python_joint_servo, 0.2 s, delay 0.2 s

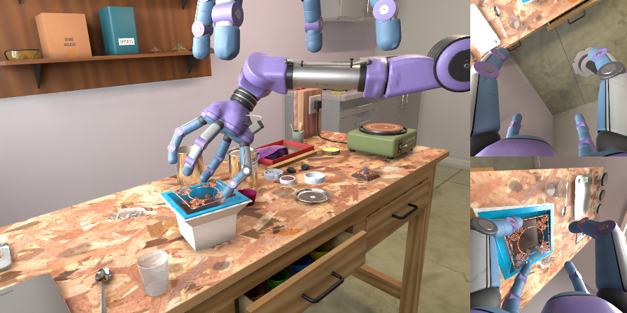R joints 72 9 21 56 -78 15, 934 -274 164, 52 40 -76, 85 -24 46, 127, tips 0 -80 179, 66 0 179, 0 66 179, -74 2 179. L joints 102 -18 13 68 -153 150, 737 25 430, 0 0 -100, -39 -92 0, 195, tips 0 110 179, 110 0 179, 0 -110 179, -110 0 179. Camera 729 423 421, 16 -94 -30, -99 -15 -5
right.servo_j([1.263, 0.161, 0.361, 0.974, -1.357, 0.265])
right.gripper.move(0.127)
right.move_thumb(0.000, -0.080, 0.179)
right.move_index(0.066, 0.000, 0.179)
right.move_middle(0.000, 0.066, 0.179)
right.move_ring(-0.074, 0.002, 0.179)
left.servo_j([1.776, -0.309, 0.234, 1.184, -2.663, 2.616])
left.gripper.move(0.195)
left.move_thumb(0.000, 0.110, 0.179)
left.move_index(0.110, 0.000, 0.179)
left.move_middle(0.000, -0.110, 0.179)
left.move_ring(-0.110, 0.000, 0.179)

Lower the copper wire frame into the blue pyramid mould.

right.servo_j([1.261, 0.160, 0.349, 0.969, -1.338, 0.252])
right.gripper.move(0.146)
right.move_thumb(0.000, -0.083, 0.179)
right.move_index(0.083, 0.000, 0.179)
right.move_middle(0.000, 0.083, 0.179)
right.move_ring(-0.083, 0.000, 0.179)
